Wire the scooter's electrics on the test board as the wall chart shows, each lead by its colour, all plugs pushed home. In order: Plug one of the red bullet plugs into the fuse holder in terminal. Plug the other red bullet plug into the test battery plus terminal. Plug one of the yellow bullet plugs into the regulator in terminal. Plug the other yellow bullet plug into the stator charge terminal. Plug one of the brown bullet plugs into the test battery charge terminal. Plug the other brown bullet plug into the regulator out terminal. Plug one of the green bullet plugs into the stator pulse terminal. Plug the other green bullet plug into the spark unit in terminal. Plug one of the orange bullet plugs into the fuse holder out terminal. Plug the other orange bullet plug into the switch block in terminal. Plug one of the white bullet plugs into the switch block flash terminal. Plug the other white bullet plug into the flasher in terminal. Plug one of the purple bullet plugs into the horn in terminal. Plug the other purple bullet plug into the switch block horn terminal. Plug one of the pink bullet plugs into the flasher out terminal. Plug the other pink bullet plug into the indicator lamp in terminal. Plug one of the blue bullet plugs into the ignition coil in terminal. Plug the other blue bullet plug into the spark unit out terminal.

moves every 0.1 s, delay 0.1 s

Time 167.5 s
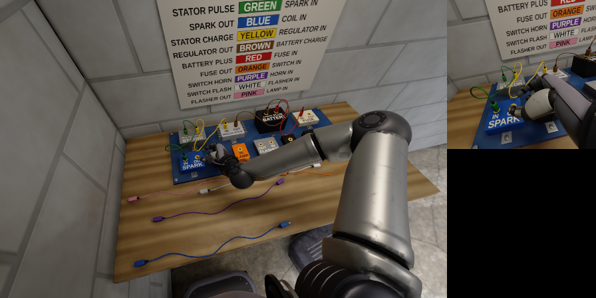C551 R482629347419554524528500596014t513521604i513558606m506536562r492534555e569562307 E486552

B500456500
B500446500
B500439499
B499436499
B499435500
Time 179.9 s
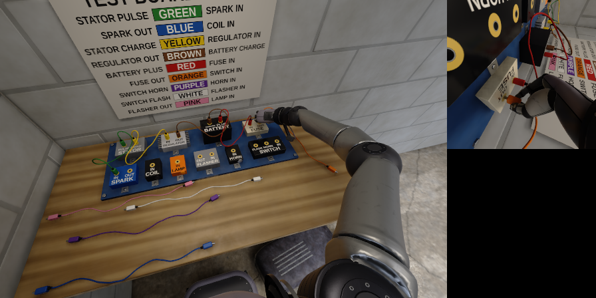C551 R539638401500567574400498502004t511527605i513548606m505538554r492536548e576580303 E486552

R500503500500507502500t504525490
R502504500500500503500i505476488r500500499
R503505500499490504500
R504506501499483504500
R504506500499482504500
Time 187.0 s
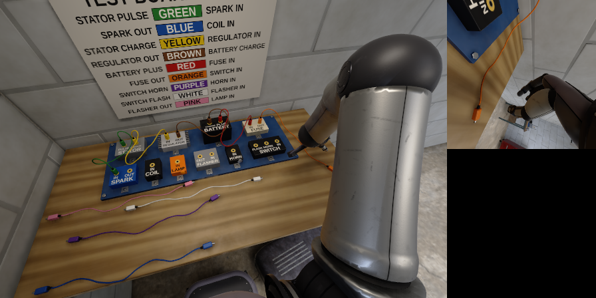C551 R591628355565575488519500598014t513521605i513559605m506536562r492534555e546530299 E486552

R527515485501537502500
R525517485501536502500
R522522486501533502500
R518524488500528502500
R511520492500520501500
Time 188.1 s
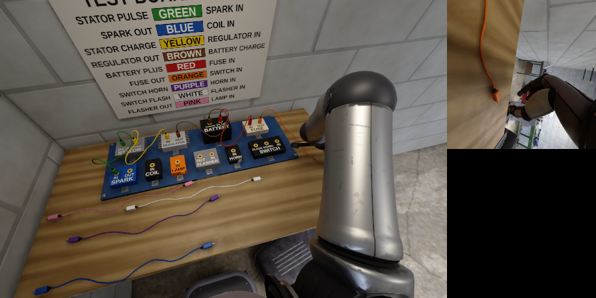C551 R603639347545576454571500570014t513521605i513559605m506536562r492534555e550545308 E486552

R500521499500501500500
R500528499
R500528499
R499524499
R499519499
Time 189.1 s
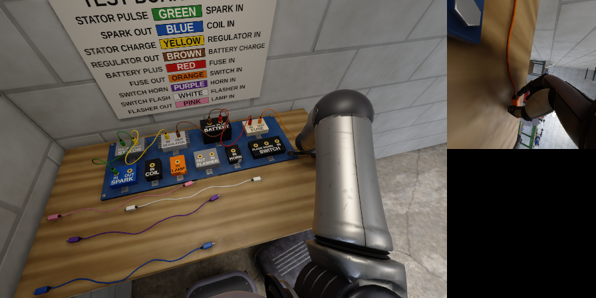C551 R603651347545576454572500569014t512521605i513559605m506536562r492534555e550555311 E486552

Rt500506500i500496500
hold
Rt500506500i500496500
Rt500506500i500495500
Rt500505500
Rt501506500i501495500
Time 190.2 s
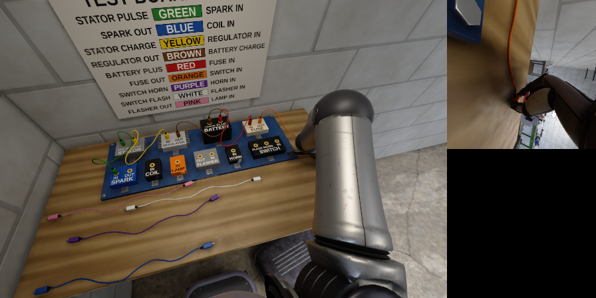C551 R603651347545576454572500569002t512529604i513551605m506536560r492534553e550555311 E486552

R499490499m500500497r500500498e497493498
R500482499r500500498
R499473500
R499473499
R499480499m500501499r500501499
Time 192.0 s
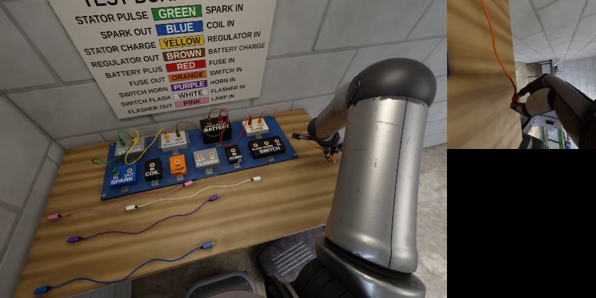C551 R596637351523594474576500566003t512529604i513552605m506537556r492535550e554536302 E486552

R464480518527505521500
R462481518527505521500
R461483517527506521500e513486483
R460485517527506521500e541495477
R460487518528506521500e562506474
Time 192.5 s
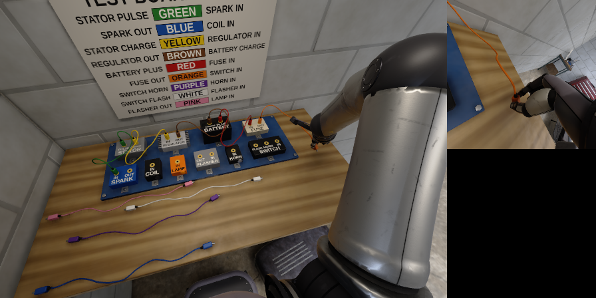C551 R583630359498600505580498560003t512529604i513552605m506537556r492535550e553528296 E486552

R460488520529505520500e569520476
R459489521530505519500i501494498
R459492521531505518500
R461497519530505518500t501508498i501493498m500500499r500500499
R467505516527505516500t501509497i501492497m500500498r500501498
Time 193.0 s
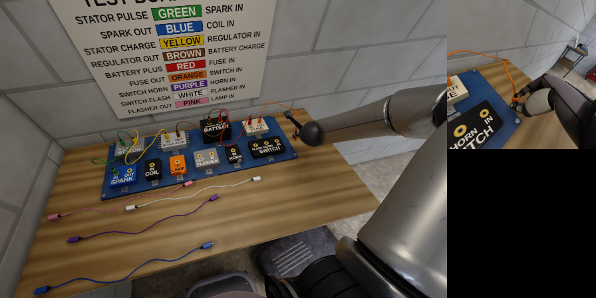C551 R566626368473585545585499553003t512529604i513552605m506537556r492535550e576535288 E486552

R475511513523504513500t501510497i501490497
R484511508516503509500t501511496i501489496m500500498
Rt501512496i502488496r500500499
R496502501t501508497i502492497
Rt501505499i501495499
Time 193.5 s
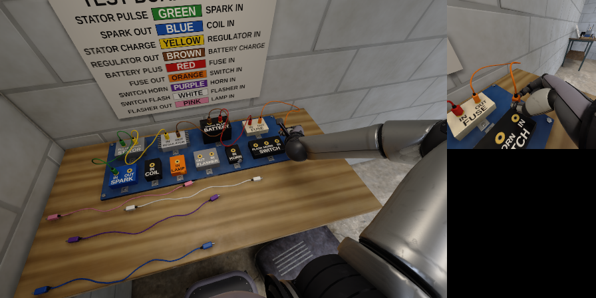C551 R556628373463564567587499548002t512530604i513551605m506537553r492536548e585551290 E486552

Rm500500501r500500501
Rm500500502
hold
hold
hold
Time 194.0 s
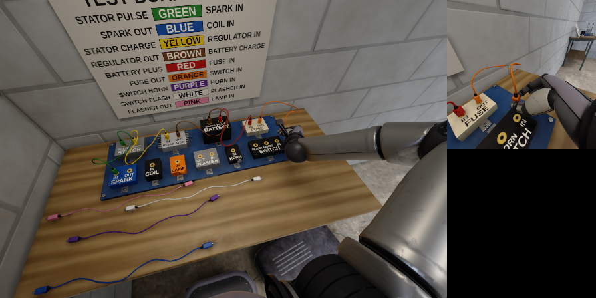C551 R556629374463563568588499548003t513529605i513552605m506537555r492536548e585551290 E486552

hold
hold
R497506498500500498500
R494513497
R494518497500500498500
R495518497
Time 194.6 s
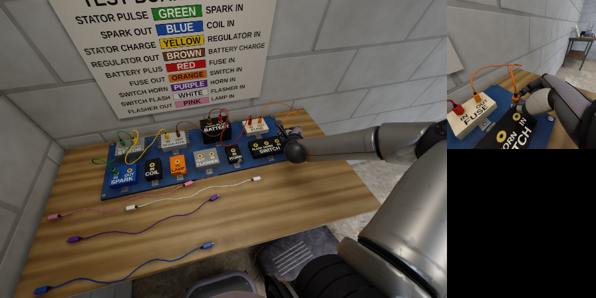C551 R555630373464564568587498548003t513529605i513552605m506537555r492536548e584552292 E486552

R497514498
R499510498
R499508499
R499506499
R499504500
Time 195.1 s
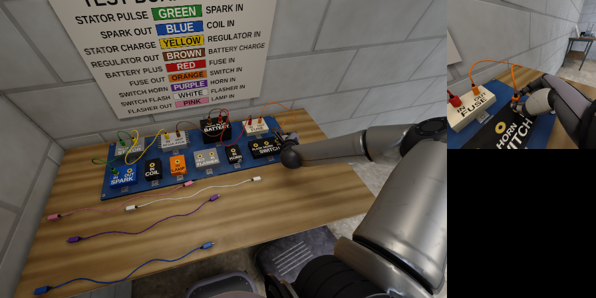C551 R554636373464564568587498548003t513529605i513552605m506537555r492536548e583555294 E486552

Rt500505498r500499501
Rt500506498i501492498
R499501499t499507498i501491497r499500500
Rt499509497i501490496m500500499r500501499
Rt499510497i501489496r500501498
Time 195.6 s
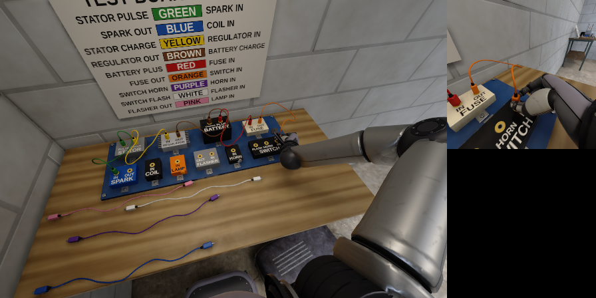C551 R554637373464564568587497548003t513529604i513552605m506537555r492535549e582556295 E486552

Rt500512496m500500498
Rt501513496i502488496
R499501500500499499500t501515495i502486495
R500502500501494499500t502522491i504479491
R500503500501491498500t502523490i504478490
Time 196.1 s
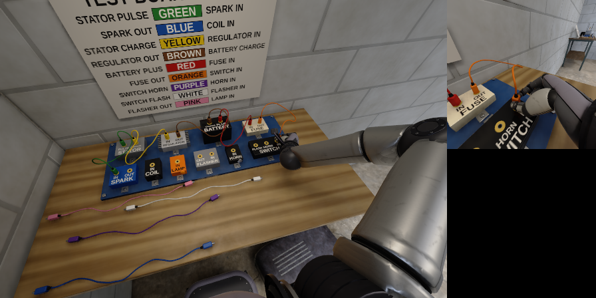C551 R554637373464564568587497549002t513530604i513551605m506537553r492536547e582556295 E486552

R500504500501497497500
R498505499502507496500
R497505499502515496500
R496506499501519496500
R497506499500515497500
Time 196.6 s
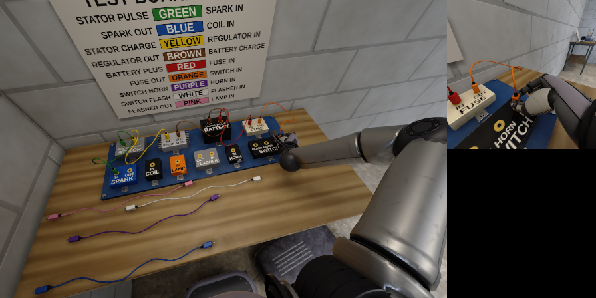C551 R554637373467563570588493548001t514530604i514551605m506537553r492536547e581557297 E486552

hold
hold
hold
hold
hold
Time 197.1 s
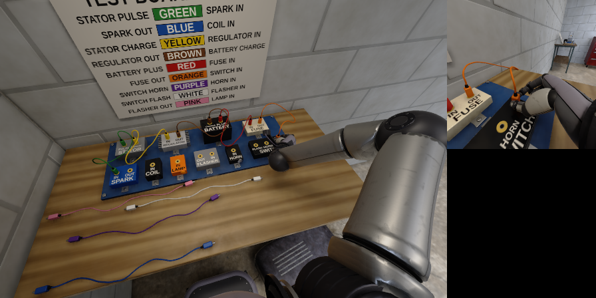C551 R554638373478563574593490536001t514531604i515551605m506537553r492536547e577557301 E486552

R501505501500493499500t501525489i504475488
R503507501500485498500t501525488i504475487
R504508501500478498500
R503509501500477498500
R501508500500489499500
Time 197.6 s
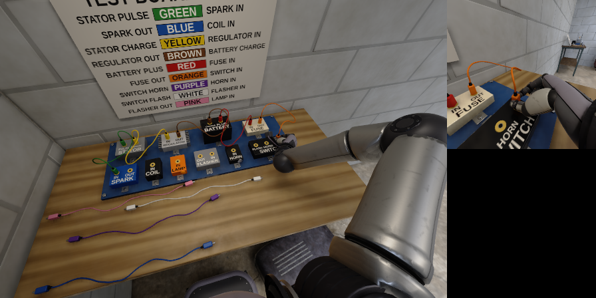C551 R554638374470563572588489546001t515531604i513551605m506537553r492536547e579557299 E486552

R498508499499504499500
R497508498499517500500t497525488
R497508499498520501500
R499507499497510501500
R501504500497497502500
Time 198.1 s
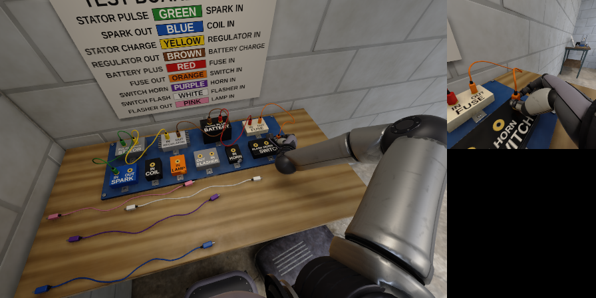C551 R554639374470562572587487547000t516531604i513551605m506537553r492536547e578558300 E486552

R502499500496491505500
R502495500495492507500
R500494500496496507500t497525488i505474487
R499495499
R499500499500500500500
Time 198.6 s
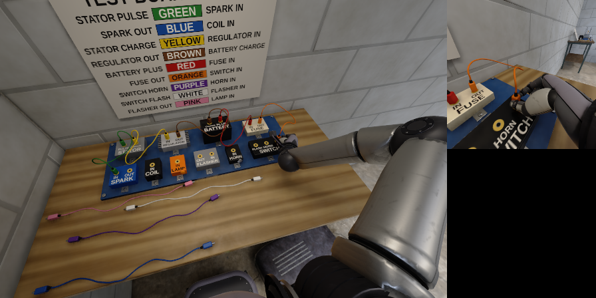C551 R554639373465564568587495548001t514530604i513551605m506537553r492536547e581556296 E486552

R499505499502500497500
hold
R500505499
hold
R501504500500500499500
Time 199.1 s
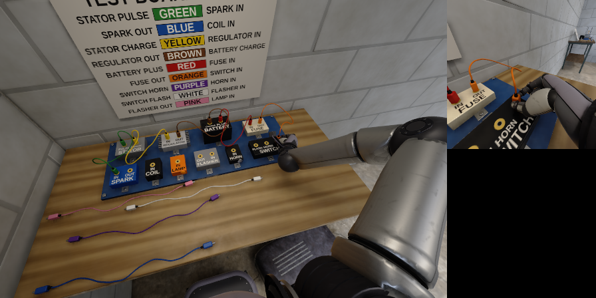C551 R554639373466563569587494549001t512531604i514551605m506537553r492536547e581557297 E486552

hold
hold
Rt500520492i503480491
Rt500507498i501493498
Rt500499500i500501500
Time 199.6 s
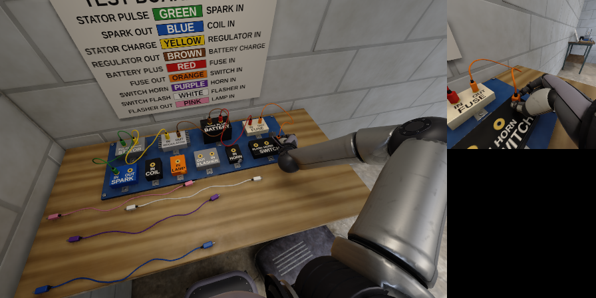C551 R554639373466563570587493549001t513530604i514551605m506537553r492536547e581557298 E486552

Rt499498500i499502500
Rt499497500i500503500
Rt499497500i500504500
Rt499492499i499505500m500499504r500499504
Rt499494499i499503500m500500505
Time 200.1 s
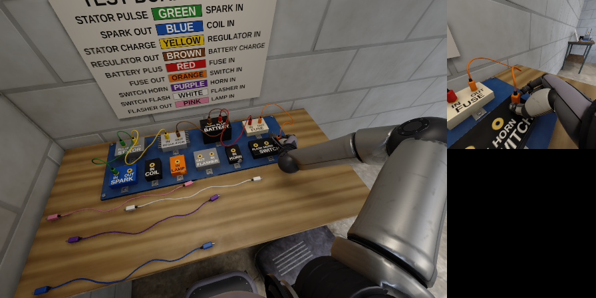C551 R554640373466564569587493548008t513525605i514555605m506537553r492536547e580558297 E486552

Rt500496500m499500506r500499504
Rm499500505r500499504
Rm500500502r500499504
R499497499499500502500m500500502r500499503
R500493497498500503500m500500502e510499491
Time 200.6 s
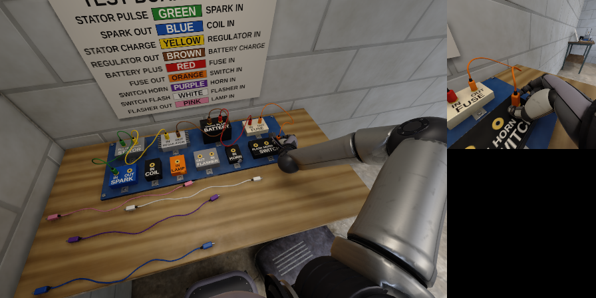C551 R554640373466564569587493549015t512520604i513558605m505537560r492534554e580558297 E486552

R506484490498500503500r500500501e518494481
R508477481499499502500
R496474468499494501500m500500501
R476476459499488500500
R457481456498483500500
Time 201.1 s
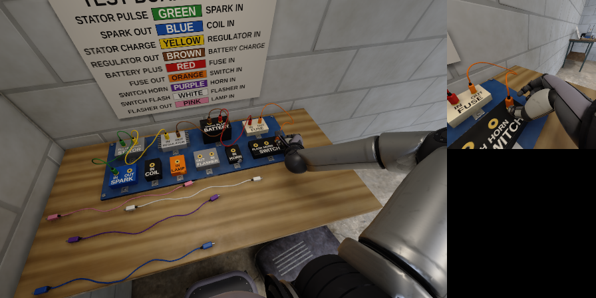C551 R555633367463564567586497551014t512520604i513558605m505536562r492534555e587555290 E486552

R444487457498479499500
R438492460498478499500
R434495462498477499500
R432498463498478498500
R431500464498478498500
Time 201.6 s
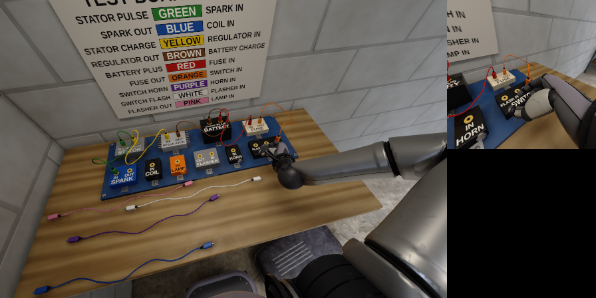C551 R533629351447566553569497572014t512520604i513558605m505536562r492534555e588551287 E486552

R430502466498478498500
R429503467498478499500
R428504468498478499500
R427504468498479499500
R427505469498479498500
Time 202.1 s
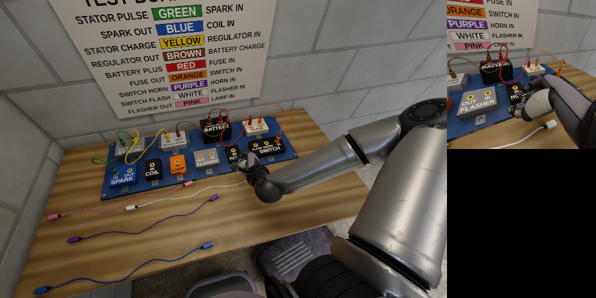C551 R506630337436569534546498589014t512520604i513558605m505536562r492534555e576549297 E486552

R427506469498479498500
R427507470499479498500
R426508470499479498500e443508522
R426509471499479498500
R426510471499480498500
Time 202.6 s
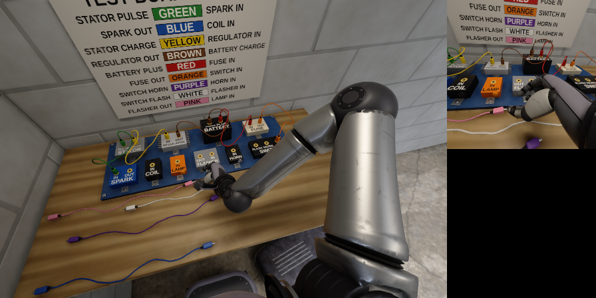C551 R481633327432571517522498597014t512520604i513558605m505536562r492534555e555549309 E486552

R426510472499480498500
R426511473499480498500
R427513474499480498500
R430514476499481498500
R438514479500485499500
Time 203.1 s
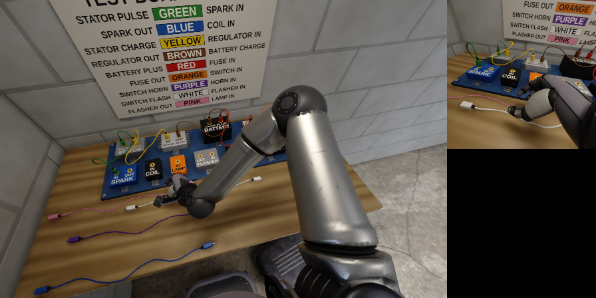C551 R450638315433574495493500600014t512520604i513558605m505536562r492534555e532553312 E486552

R449513484500490499500
R466509489
R482505494500498500500
hold
hold
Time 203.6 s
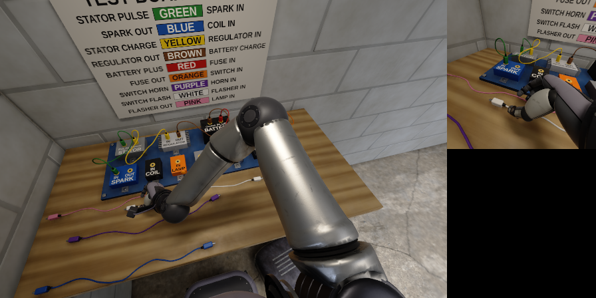C551 R434642310434575488482500598014t512520604i513558605m505536562r492534555e517558311 E486552

hold
R488505497500497500500
R477511496500494500500
R471517495500493500500
R473519495
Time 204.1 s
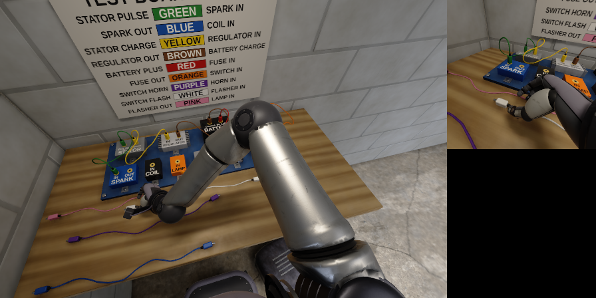C551 R430644309435574485478500598014t512520604i513558605m505536562r492534555e514560310 E486552

R481519496500497500500
R489517497
R495512498
R498507499
hold
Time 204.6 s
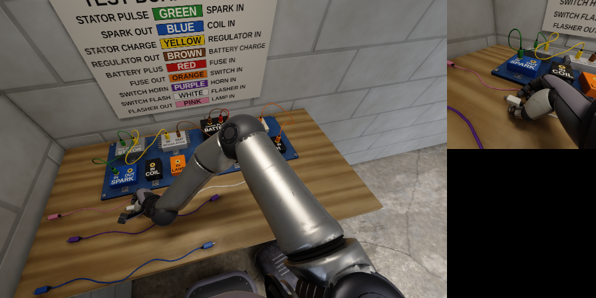C551 R424651308435574483475500597014t512520604i513558605m505536562r492534555e509566309 E486552

hold
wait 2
Rt500505500i500497500
hold
Rt500505500i500497500
Rt500504500i500497500
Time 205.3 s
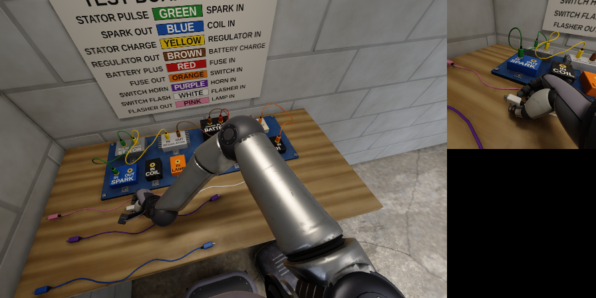C551 R424651308435574483475500597010t513523605i513556605m505536562r492534555e508567309 E486552

Rt500504500i500497500
Rt500504500i500496500
Rt500505500i500496500
Rt500501500i500499500
Rt501506498i501495498m500500499r500500499
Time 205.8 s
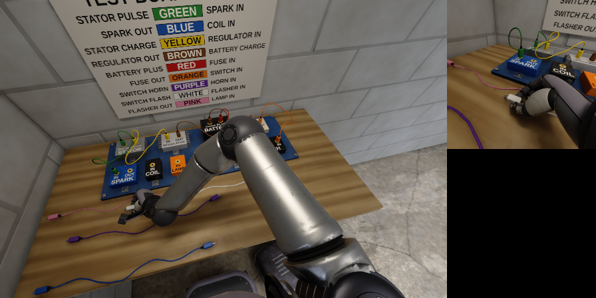C551 R424651308435574483475500597004t513528605i513552606m505536562r492534555e508567309 E486552

Rt501510496i502491496m500500497r500500497
Rt501513495i502488496
Rt501512496m500500497r500500498
R500496499m500500497r500500498
R500491499r500500498
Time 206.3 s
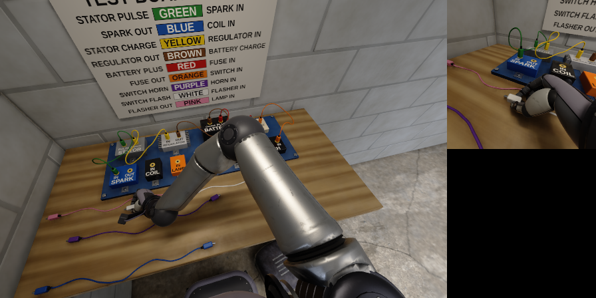C551 R424651308435574483475500597002t513530604i514551605m505537559r492534552e508567309 E486552

R500483499m500500497r500500498
R500474499
R500473499m500500497r500500498
hold
hold
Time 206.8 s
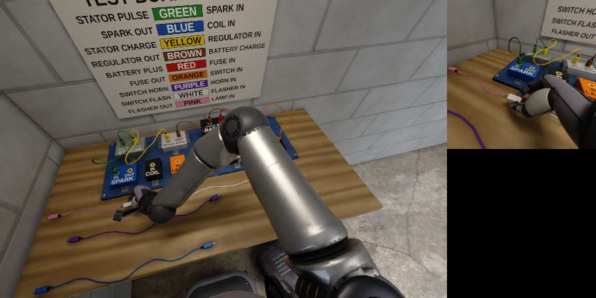C551 R424645308435574483475500597002t513530604i514551605m505537555r492534550e509561309 E486552

Rm500501499r500501498
R499498500
hold
hold
R501483500501496497500m500500499r500501499
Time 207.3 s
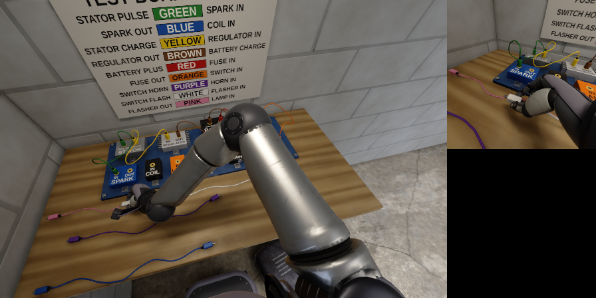C551 R424642308435574483475500597002t513530604i514551605m505538553r492535547e510559308 E486552

R504467503503492493500
R512451507505487488500
R520445512507483484500
R530446516509480481500
R537452521510478480500
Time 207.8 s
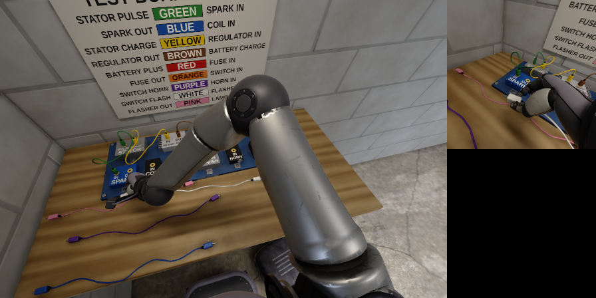C551 R428629310448583479462499592002t513530604i514551605m505538552r492536546e512544304 E486552

R544460524511477480500
R548467527512477481500
R552474528514478482500
R554479530515478483500
R556484530516478483500
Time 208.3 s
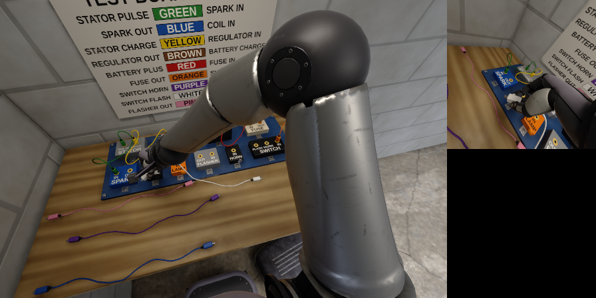C551 R447616321477596483436498576002t513530604i514551605m505538552r492536546e519522290 E486552

R557488530517478484500
R559492531518478485500
R559495531518478487500
R560499531519479488500
R561501531519479489500
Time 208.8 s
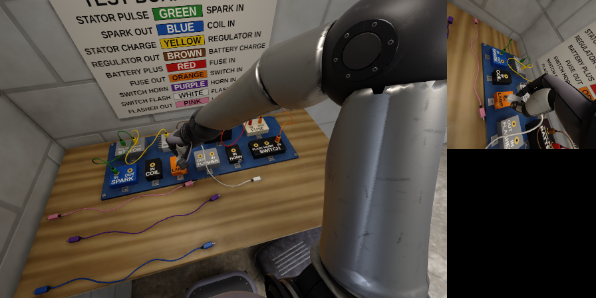C551 R470612333498600502416497554002t513530604i514551605m506538552r492536546e531517287 E486552

R561504530520479490500
R561505530521479492500
R561508530521479493500
R561510530522479494500
R561513530522479495500
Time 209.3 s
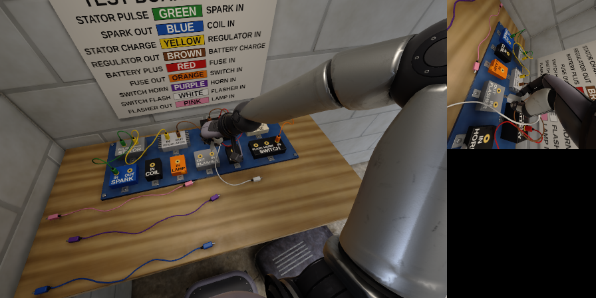C551 R494613346505595530404497527002t513530604i514551605m505538552r492536546e552522290 E486552

R561514530522479496500
R560516530522479498500
R559519529522479499500e575578486
R557522528523479501500e566588481
R555524526522480502500e551587479
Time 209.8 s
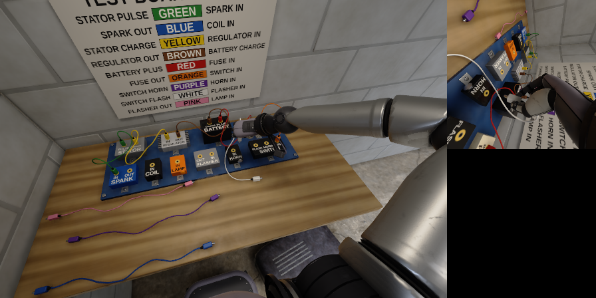C551 R516619359495582556400496497002t513530604i514551605m506538552r492536546e581543289 E486552

R550527523520484502500e534571481
R543526518516488502500
R528519511
R515510506506496501500
R505504502t502511496
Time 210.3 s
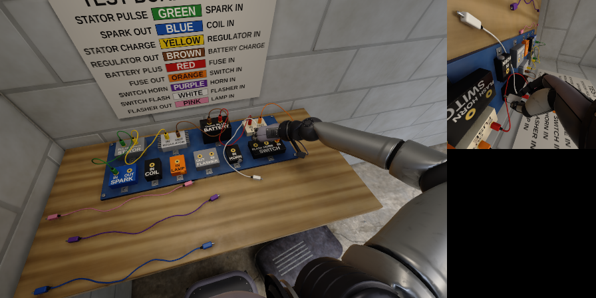C551 R531628367481568570403496477002t513530604i514551605m505538552r492536546e594568284 E486552

hold
hold
hold
hold
hold
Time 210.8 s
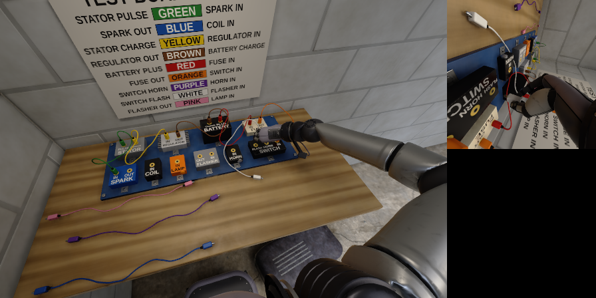C551 R532628367480567571403496476002t513530604i514551605m506538552r492536546e595569283 E486552

hold
R498507499501500500500
R498514499503500500500
R499518499
R499517500
R500513500
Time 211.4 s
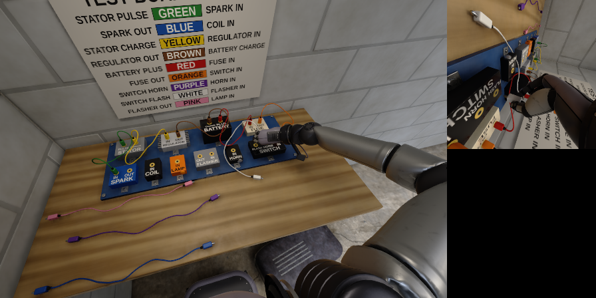C551 R532632367480566572403497476002t513530604i514551605m506538552r492536546e595571284 E486552

R499510500
R499508499
R499506499
hold
hold
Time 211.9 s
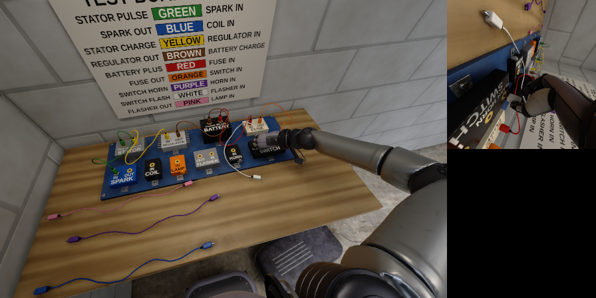C551 R532636368480565573403497476002t513530604i514551605m505538552r492536546e594573285 E486552

hold
hold
R500502500500505501500t503517494i503483493m500500501r500500501
R500504500499509502500t504521491i504479490
R501505500499503503500i503478490
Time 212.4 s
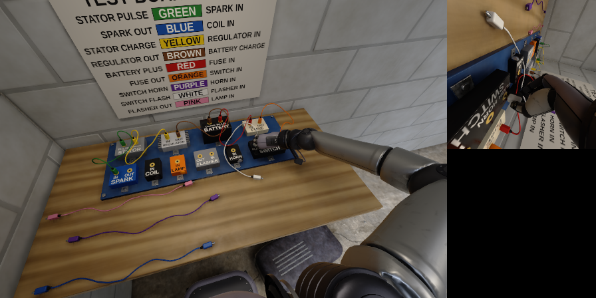C551 R532636368480565573403497477002t513530604i514551605m505538553r492536547e594573285 E486552

R502506501499494504500t504521491
R503506502499485504500
R503507502499481504500
R503506502499485503500
hold
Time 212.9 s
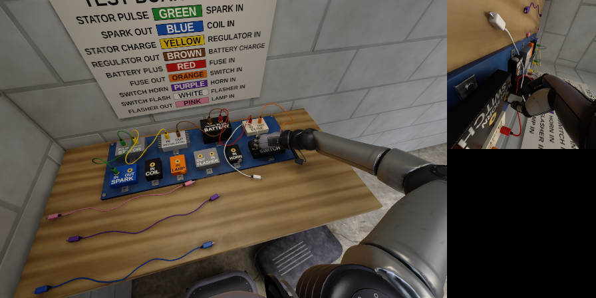C551 R533637368472564571405492470001t512531604i514551605m506538553r492536547e593575287 E486552

R501505501499496500500
hold
hold
hold
R499506500499508500500t505522490i503476489m500500499
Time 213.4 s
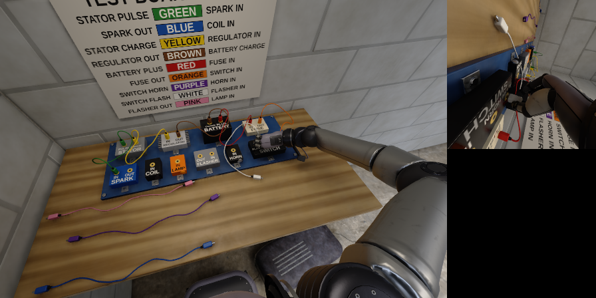C551 R533637368465564568408490462001t512531604i514551605m506538553r492536547e592576288 E486552

R498507499499516501500t506524489i504475488
R498508499499522501500r500500499
R499508499499522501500
R500509500498510501500
R502509501499496500500
